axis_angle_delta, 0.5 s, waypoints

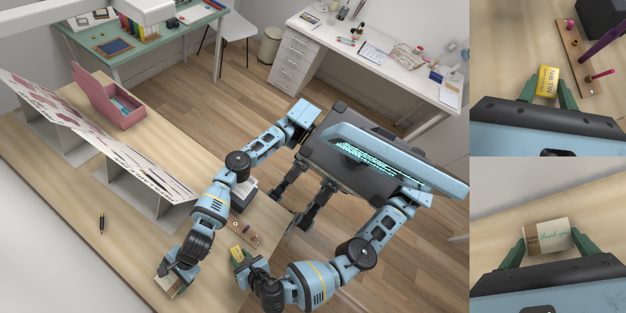R 829 -249 17, 52 -4 -85, -5 -100 1, 88. L 624 -113 16, -27 -62 -74, -92 40 0, 39. Base. Camera 813 -176 878, -51 -21 -84, -60 78 17

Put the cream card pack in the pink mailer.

right position: -1.8 0.3 4.4; rotation: 0.42 0.91 0.01 0.3; gripper: 7.8
left position: 0.0 0.9 3.5; rotation: 0.95 0.25 -0.17 0.6; gripper: 2.9
base: 0.0 0.0 0.0
